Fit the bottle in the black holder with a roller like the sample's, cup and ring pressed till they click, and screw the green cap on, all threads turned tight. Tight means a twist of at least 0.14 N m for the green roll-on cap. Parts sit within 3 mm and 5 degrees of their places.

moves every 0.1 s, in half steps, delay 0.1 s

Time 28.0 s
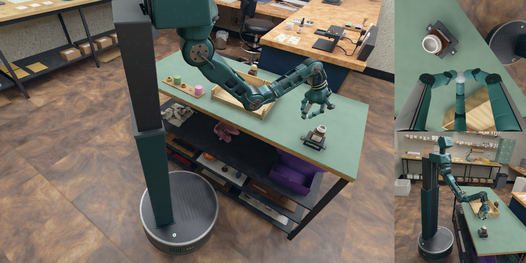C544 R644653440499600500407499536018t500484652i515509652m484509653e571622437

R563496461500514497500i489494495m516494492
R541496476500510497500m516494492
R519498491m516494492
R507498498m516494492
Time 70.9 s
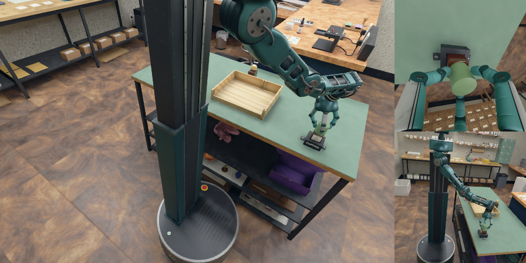C544 R656661433516596476553471420045t500470653i528516652m474515653e595588411

R503500500500520500500t500513495i482490493m519490492
R501498501500546500500m518490492
R504498501499574499500
R506500500499598499500
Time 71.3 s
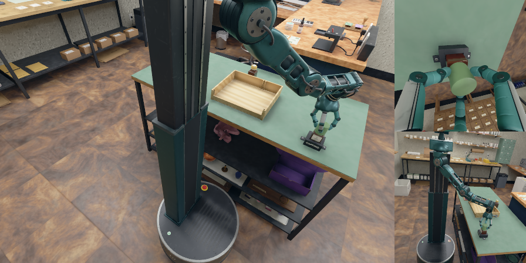C544 R656662433507596472525471408043t500471652i527516652m475515653e595588411

R506498500500608500500
R504498498501610499500
R506498497500612497500
R504500496499610499500
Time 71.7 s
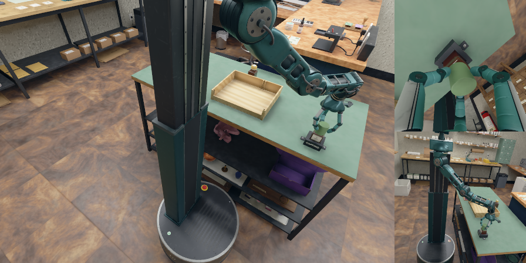C544 R656662433485596475451471418043t500470652i527515652m475514653e596587411

R503500497500588500500
R501500499500560500500
R501500499499534499500
hold
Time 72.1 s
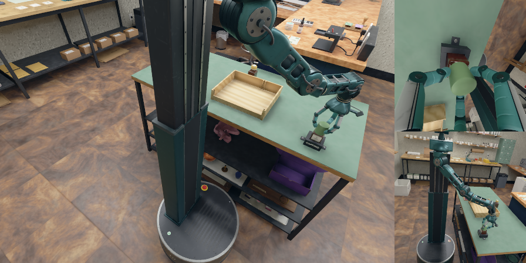C544 R657662433476596485419471448043t500471652i526515652m474515653e596587411

hold
Rt500510497i486493495m516491493
Rt500504499i494497498m507496498
R497498500t500499500i500500501m499500500
Rt500499500i501500500
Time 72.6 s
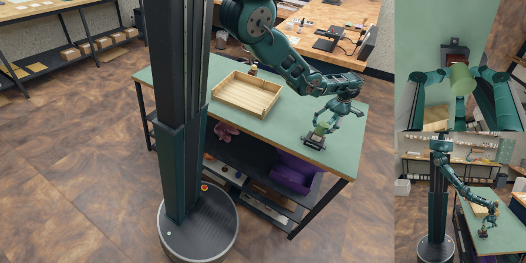C544 R657661433476596485419471449045t500470652i527516653m473515653e596587411

Rt500498500i501501500m499501500
Rt500498500i502501500m498501500
Rt500496500i504502500m496502500
Rt500490500i508504500m492505500
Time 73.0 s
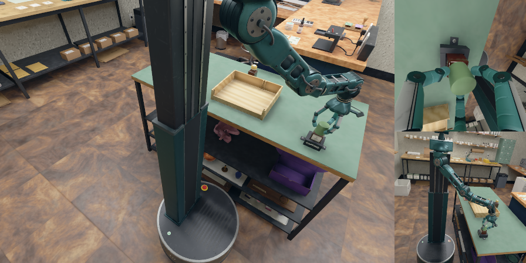C544 R657661433475596485418471450051t500467652i530517653m471517653e596587411

Rt500492500i506504499m493504499
hold
Ri501501500
hold
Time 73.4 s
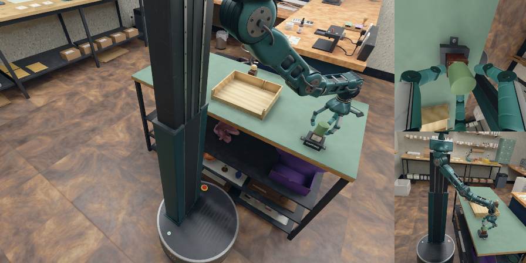C544 R657661433475596485418471450066t500459652i536521653m464521652e596587411

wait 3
R501488499
R500470500
R499444499
R496422499
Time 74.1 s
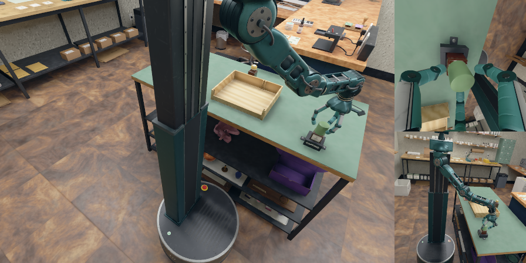C544 R657657433475596485418471450066t500459652i536521653m464521652e594589411

R480416495
R460426490
R453452489
R457476490
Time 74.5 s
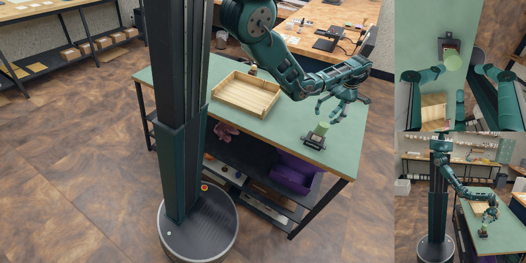C544 R651641432476596485418472450066t500459652i536521653m464521652e589595409

R473494494
hold
hold
hold
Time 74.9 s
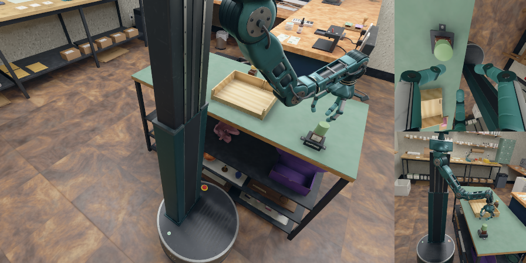C544 R647639431476596485418471450066t500459652i536521653m464521652e587597408

hold
hold
hold
hold
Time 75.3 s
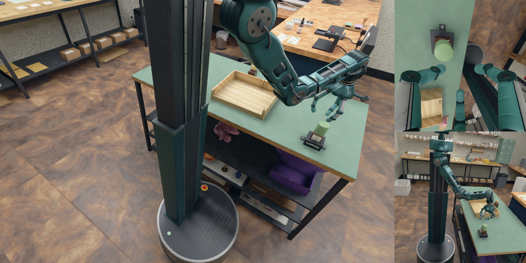C544 R647639431475596485418471450066t500459652i536521653m464521652e587597409

hold
hold
hold
hold
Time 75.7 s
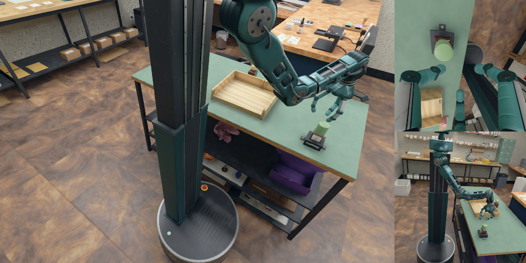C544 R647639431475596485418471450066t500459652i536521653m464521652e587597409

hold
hold
hold
hold
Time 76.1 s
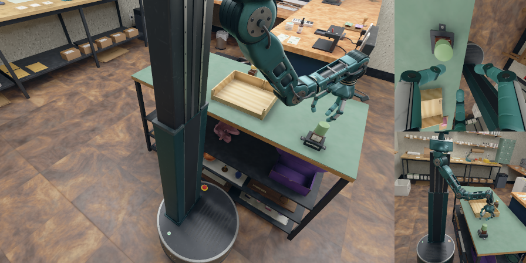C544 R647639431475596485418471450066t500459652i536521653m464521652e587597409

done
